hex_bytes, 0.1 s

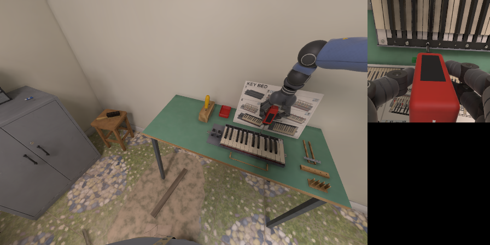R 493 515 597, 4 99 16, -91 -3 41, 35, tips 0 -28 175, 15 30 178, -15 30 178. Base. Camera 703, -1 69 73, 100 1 0

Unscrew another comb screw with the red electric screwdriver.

800800800800800800DDE800800800800800800800800800800800800
